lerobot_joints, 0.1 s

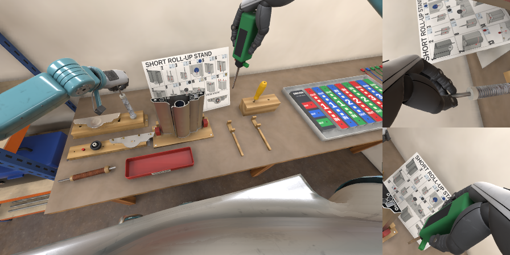R joints 94 61 -59 116 80 -87 35, 471 -253 427, 0 0 -100, 95 31 0, 36, tips 16 20 124, 24 71 126, 7 71 125. L joints 72 39 -73 98 37 -56 -4, 614 163 243, 52 33 -79, -54 84 -1, 1, tips 15 -40 125, 24 -58 126, 7 -55 125. Torso joints 360. Base. Camera 119 -17 623, 53 -13 -84, -24 -97 0
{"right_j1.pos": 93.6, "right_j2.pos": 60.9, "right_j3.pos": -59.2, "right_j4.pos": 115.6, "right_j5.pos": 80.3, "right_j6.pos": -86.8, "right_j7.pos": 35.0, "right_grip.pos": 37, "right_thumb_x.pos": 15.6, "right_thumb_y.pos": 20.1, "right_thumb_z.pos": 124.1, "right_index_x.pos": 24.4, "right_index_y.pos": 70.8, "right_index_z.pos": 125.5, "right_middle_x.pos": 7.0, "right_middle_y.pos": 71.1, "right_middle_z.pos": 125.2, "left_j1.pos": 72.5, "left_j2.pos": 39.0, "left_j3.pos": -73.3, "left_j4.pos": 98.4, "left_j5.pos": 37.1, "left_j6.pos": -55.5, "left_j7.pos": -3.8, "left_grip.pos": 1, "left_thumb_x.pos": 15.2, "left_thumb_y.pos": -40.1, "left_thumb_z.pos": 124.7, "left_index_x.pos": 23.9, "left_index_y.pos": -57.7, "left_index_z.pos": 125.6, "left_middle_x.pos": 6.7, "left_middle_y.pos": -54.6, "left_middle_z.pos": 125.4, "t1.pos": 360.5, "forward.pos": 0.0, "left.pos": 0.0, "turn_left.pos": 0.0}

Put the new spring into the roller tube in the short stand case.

{"right_j1.pos": 93.8, "right_j2.pos": 60.8, "right_j3.pos": -59.2, "right_j4.pos": 115.5, "right_j5.pos": 80.4, "right_j6.pos": -87.0, "right_j7.pos": 35.0, "right_grip.pos": 22, "right_thumb_x.pos": 17.9, "right_thumb_y.pos": 51.1, "right_thumb_z.pos": 115.0, "right_index_x.pos": 22.0, "right_index_y.pos": 55.1, "right_index_z.pos": 120.8, "right_middle_x.pos": 5.7, "right_middle_y.pos": 55.0, "right_middle_z.pos": 118.9, "left_j1.pos": 72.6, "left_j2.pos": 39.0, "left_j3.pos": -73.2, "left_j4.pos": 98.5, "left_j5.pos": 37.3, "left_j6.pos": -55.7, "left_j7.pos": -3.9, "left_grip.pos": 0, "left_thumb_x.pos": 16.0, "left_thumb_y.pos": -47.5, "left_thumb_z.pos": 122.4, "left_index_x.pos": 22.9, "left_index_y.pos": -52.7, "left_index_z.pos": 123.6, "left_middle_x.pos": 5.7, "left_middle_y.pos": -50.5, "left_middle_z.pos": 123.4, "t1.pos": 360.6, "forward.pos": 0.1, "left.pos": 0.0, "turn_left.pos": 0.0}
